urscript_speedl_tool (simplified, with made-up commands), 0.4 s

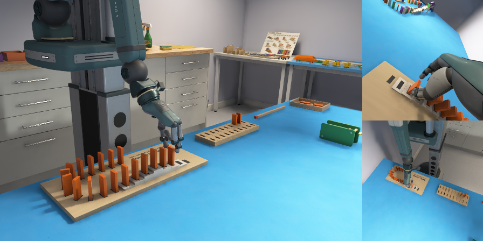R -21 349 824, 9 99 7, 69 -2 -72, 18, tips 15 24 125, 15 70 126, 6 44 73. Base. Camera 433, 1 31 95, 100 -2 0

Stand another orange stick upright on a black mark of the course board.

speedl(in_tool([-0.008, -0.056, -0.043, 0.00, 0.00, 0.00]), a=5)
rq_move(208)
set_thumb([0.000, 0.000, 0.000])
set_index([0.000, -0.002, -0.002])
set_middle([0.000, 0.000, 0.002])
set_base([0.000, 0.000, 0.000])
